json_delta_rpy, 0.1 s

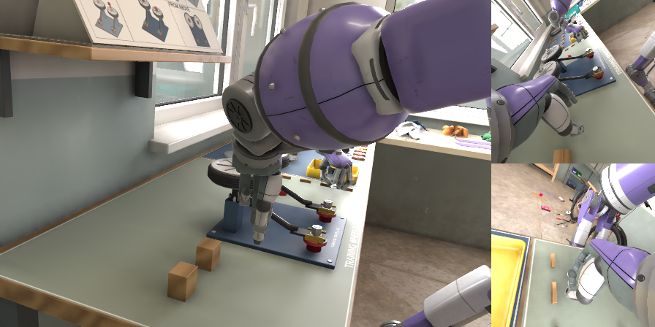R 306 -306 10, 0 -1 -100, -86 51 0, 7, tips 18 31 107, 18 61 108, 6 44 65, -10 42 58. L 365 230 103, 0 0 -100, -26 97 0, 45, tips 15 -17 125, 24 -77 125, 7 -77 125, -10 -40 66. Base. Camera 231 756 349, 29 -92 -27, -94 -33 10

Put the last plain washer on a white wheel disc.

{"right": {"position": {"x": 0.0, "y": 0.0, "z": 1.8}, "grip": 0.00}}
